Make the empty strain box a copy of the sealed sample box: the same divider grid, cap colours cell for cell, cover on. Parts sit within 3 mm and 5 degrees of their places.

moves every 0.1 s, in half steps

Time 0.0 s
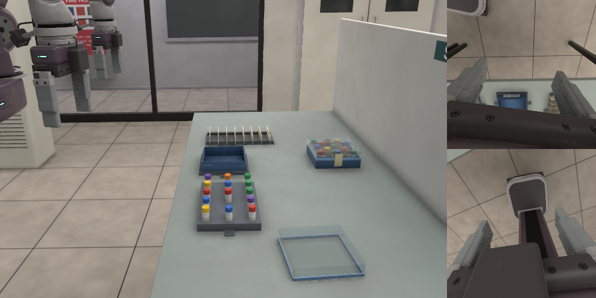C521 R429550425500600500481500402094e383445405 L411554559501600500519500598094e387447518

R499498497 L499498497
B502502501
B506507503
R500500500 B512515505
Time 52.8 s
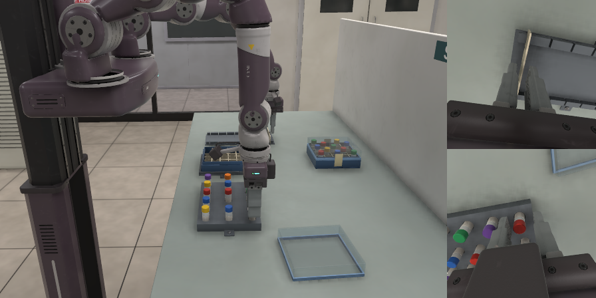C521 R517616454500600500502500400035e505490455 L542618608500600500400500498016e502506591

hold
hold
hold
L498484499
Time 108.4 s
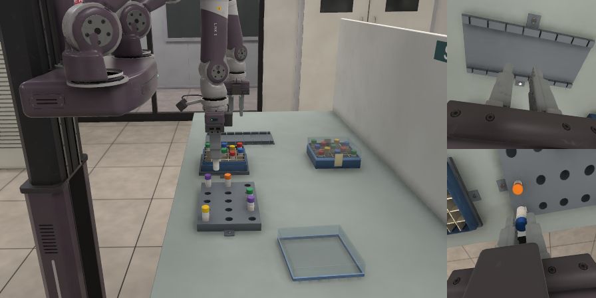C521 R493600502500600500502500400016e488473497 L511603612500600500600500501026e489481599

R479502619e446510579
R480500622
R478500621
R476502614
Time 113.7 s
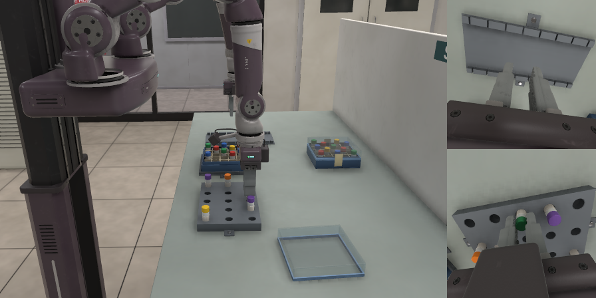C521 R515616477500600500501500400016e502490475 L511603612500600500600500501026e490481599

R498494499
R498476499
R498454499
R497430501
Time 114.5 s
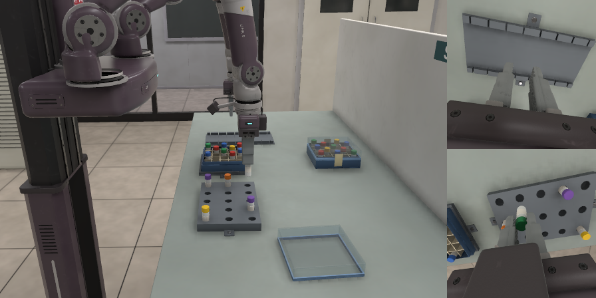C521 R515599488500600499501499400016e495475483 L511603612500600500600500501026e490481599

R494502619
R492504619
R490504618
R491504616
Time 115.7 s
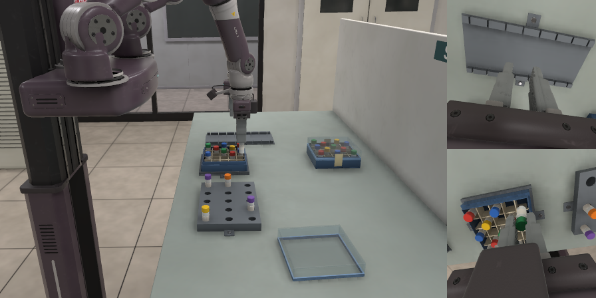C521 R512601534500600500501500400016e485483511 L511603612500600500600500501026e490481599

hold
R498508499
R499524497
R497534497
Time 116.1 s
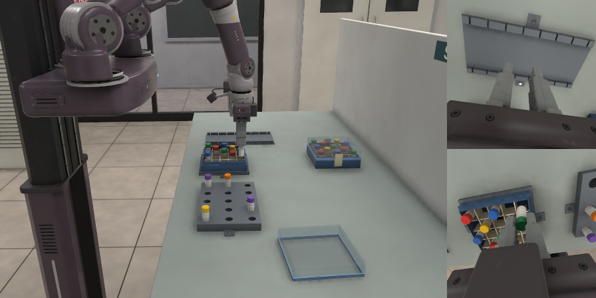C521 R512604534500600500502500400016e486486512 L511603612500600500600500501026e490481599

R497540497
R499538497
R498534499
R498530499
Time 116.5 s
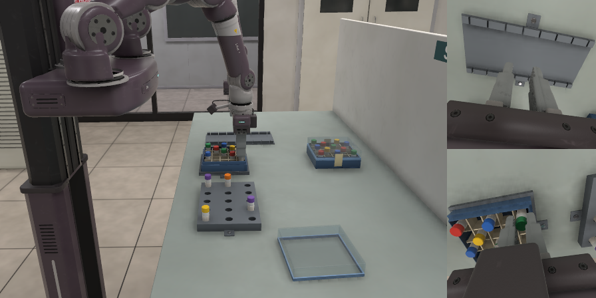C521 R512613534500600500502500400016e488493513 L511603612500600500600500501026e490481599

R498522499
R499512497
hold
hold
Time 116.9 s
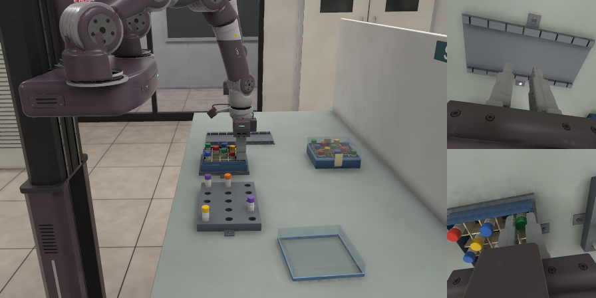C521 R512615534500600500502500400016e488496514 L511603612500600500600500501026e490481599

hold
R497504497500500500515
R497504497500500500513
hold
hold
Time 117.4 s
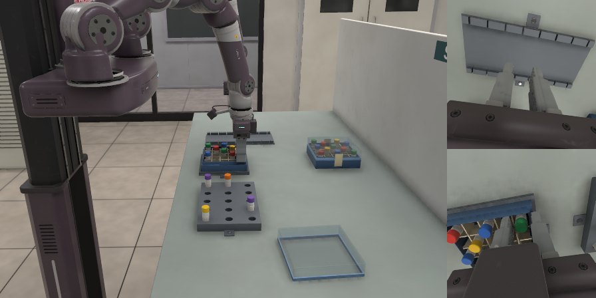C521 R512616533500600500502500400029e488496514 L511603612500600500600500501026e490481599

R498482499
R497460497
R491454474
R480466437
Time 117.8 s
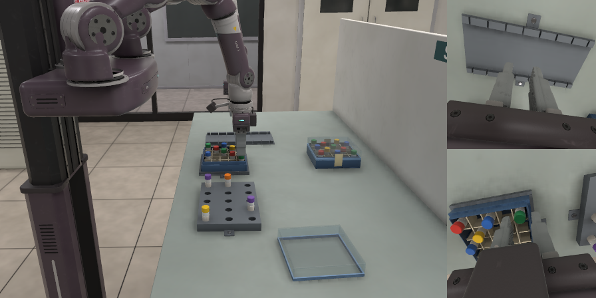C521 R512611533500600500502500400029e488490512 L511603612500600500600500501026e490481599

R470482404
R466492387
R464498382
R462500383
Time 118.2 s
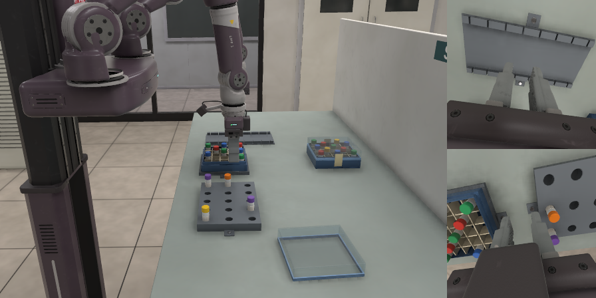C521 R505607509500600501502501400029e490482500 L511603612500600500600500501026e490481599

R462500383e532488436 Le498502499
R462500381e538492427 Le498502499
R462502381
R462502381
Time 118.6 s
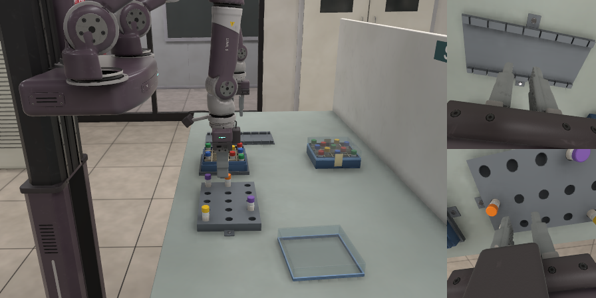C521 R498607485500600501502501400029e497481484 L511603612500600499600500501026e489481599

R462500381
R461500380
R465508395
R473524421
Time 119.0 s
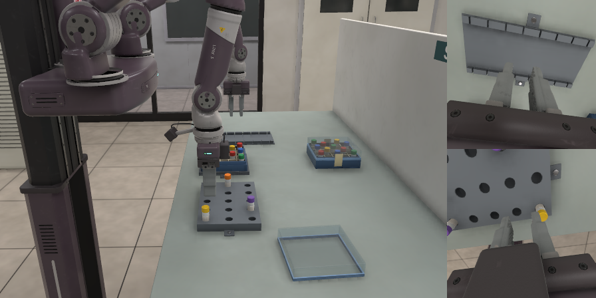C521 R490608460500600502502502400029e498482459 L511603612500600500600500501026e489481599

R482536451
R494540478
R498530495
R497514501
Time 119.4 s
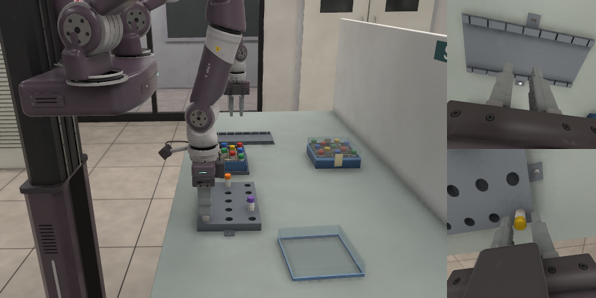C521 R488615454500600501502501400029e500490452 L511603612500600500600500501026e489481599

hold
hold
hold
hold
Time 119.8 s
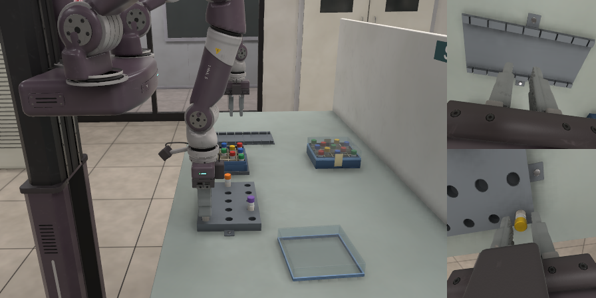C521 R488616454500600500502500400029e500490452 L511603612500600500600500501026e489481599

R500498500500500500471
hold
hold
hold
R496496498
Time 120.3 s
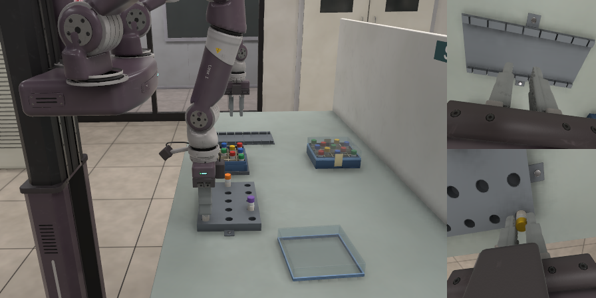C521 R488616454500600500502500400016e500490452 L511603612500600500600500501026e489481599

R496474498
R497450501
R500424511
R501414529
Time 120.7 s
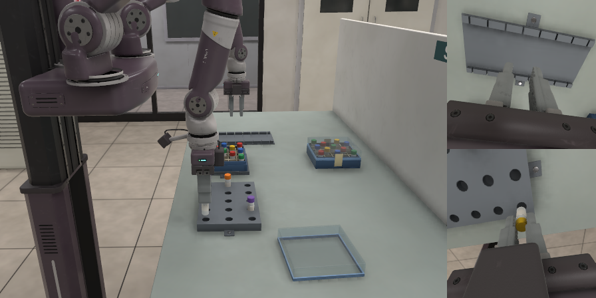C521 R488608455500600500502500400016e496480454 L511603612500600500600500501026e489481599

R502444571
R505482609
R508500628
R506502631
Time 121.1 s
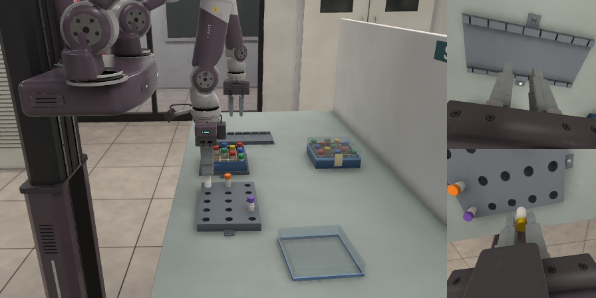C521 R489599475500600499502499400016e493472477 L511603612500600500600500501026e489481599

R507502630
R505504629
R506504627
R505504624
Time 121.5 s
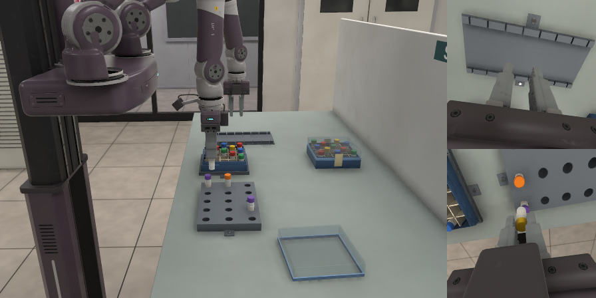C521 R491600504499600499502499400016e485474500 L511603612500600500600500501026e489481599

R507502625
R506502622
R502500601
R500500570
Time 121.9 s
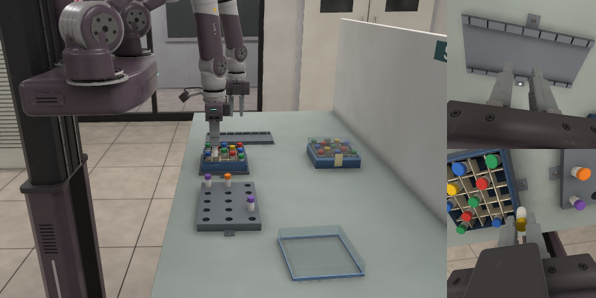C521 R492601528500600499502499400016e478477514 L511603612500600500600500501026e489481599

R499500537
hold
hold
hold
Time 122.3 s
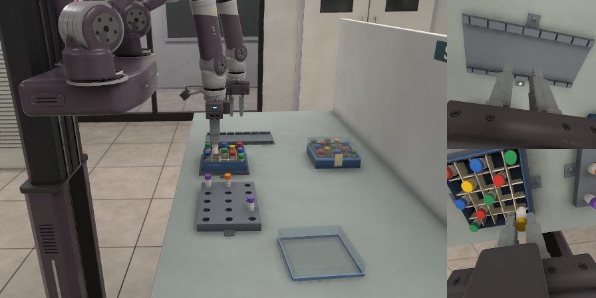C521 R493601533500600500502500400016e477478516 L511603612500600500600500501026e489481599

R498498499
hold
R498508499
R498524499
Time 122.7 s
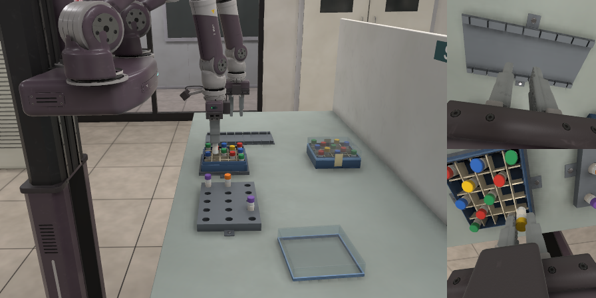C521 R493602533500600500502500400016e477479517 L511603612500600500600500501026e489481599

R499536497
R499538497
R498538499
R496536498
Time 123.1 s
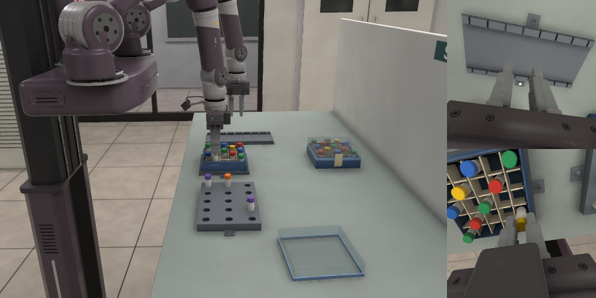C521 R493610533499600500502500400016e479486519 L511603612500600500600500501026e489481599

R498528499
R499520497
R499514497
hold
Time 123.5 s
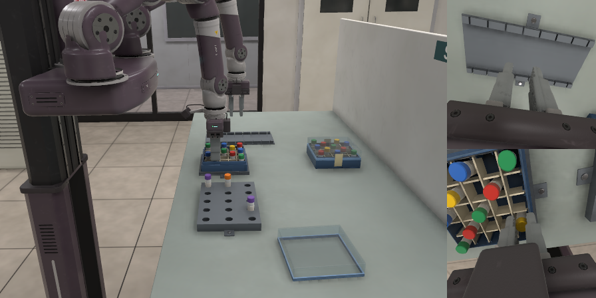C521 R493615533500600500502500400016e480491520 L511603612500600500600500501026e489481599

hold
hold
R499502497500500500515
R499502497500500500513
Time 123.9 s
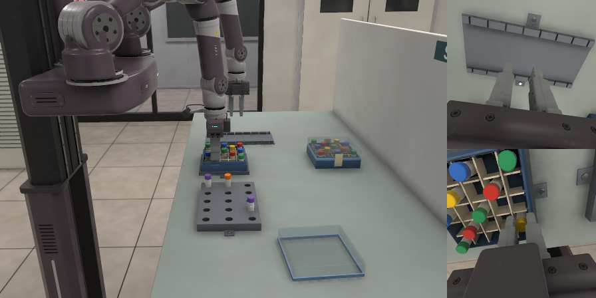C521 R493615533500600500502500400022e480491520 L511603612500600500600500501026e489481599

hold
hold
R496494498 L499496493
R496476498 L501498468
